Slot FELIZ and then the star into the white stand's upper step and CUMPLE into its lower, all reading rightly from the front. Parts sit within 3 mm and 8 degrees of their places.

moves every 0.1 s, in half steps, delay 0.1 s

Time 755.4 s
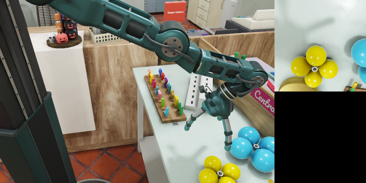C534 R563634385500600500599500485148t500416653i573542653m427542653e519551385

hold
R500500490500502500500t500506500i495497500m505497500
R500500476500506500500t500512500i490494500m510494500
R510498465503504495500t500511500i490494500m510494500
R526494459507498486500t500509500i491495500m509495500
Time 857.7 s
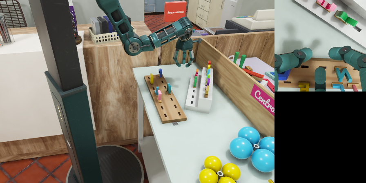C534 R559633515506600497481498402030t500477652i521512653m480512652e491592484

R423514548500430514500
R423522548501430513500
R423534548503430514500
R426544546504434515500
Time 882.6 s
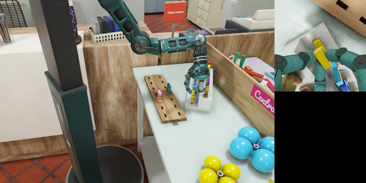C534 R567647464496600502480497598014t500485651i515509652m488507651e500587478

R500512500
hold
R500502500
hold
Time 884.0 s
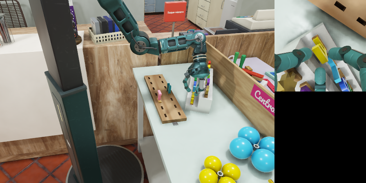C534 R566641464496600502480498598031t500476652i520512652m479512652e499588478

R459448513
R447458517
R440466519
R444478517
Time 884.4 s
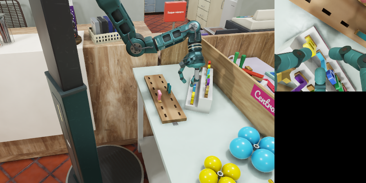C534 R558632467497600502480498598031t500476652i521512652m479512652e493591479

R456488514
R475496507
hold
R500500500
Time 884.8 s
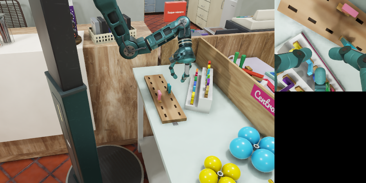C534 R549628469496600502480498598031t500476652i521512652m479512652e486594479

R502500501
hold
hold
hold
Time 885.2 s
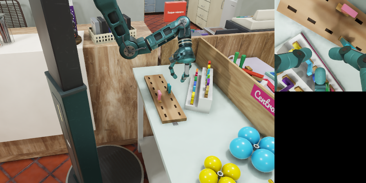C534 R549628470496600502480498598031t500476652i521512652m479512652e486594479

hold
hold
hold
hold
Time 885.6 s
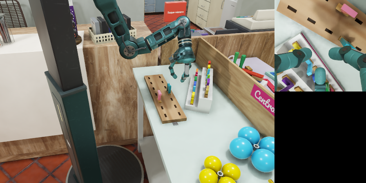C534 R549628470496600502480498598031t500476652i521512652m479512652e486594479

hold
hold
hold
hold
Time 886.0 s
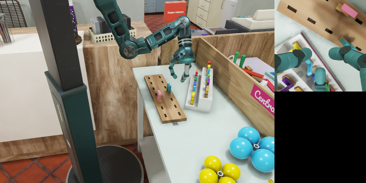C534 R549628470496600502480498598031t500476652i521512652m479512652e486594479

done
